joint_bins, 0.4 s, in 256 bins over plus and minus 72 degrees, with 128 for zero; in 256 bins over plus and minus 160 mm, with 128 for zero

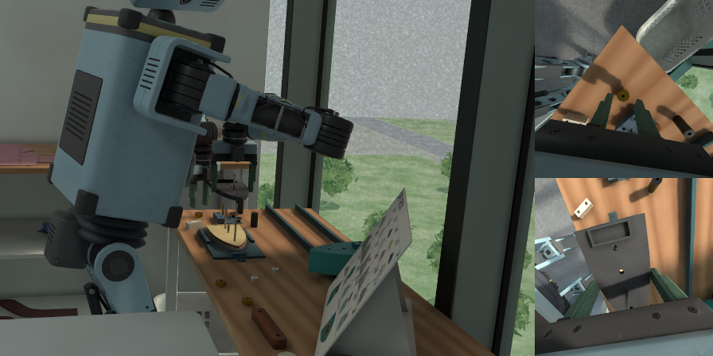R joints 85 18 -91 131 73 -96 -145, 240 -32 957, 0 0 -100, 98 -21 0, 88. L joints 76 59 -102 134 54 -76 10, 263 234 846, 0 1 -100, 95 30 0, 38. Torso joints 497. Base. Camera -567 -1698 1394, 47 86 -21, 88 -47 6

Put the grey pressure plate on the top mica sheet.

125 129 123 126 122 131 126 173 128 128 128 128 128 128 128 88 128 128 128 128
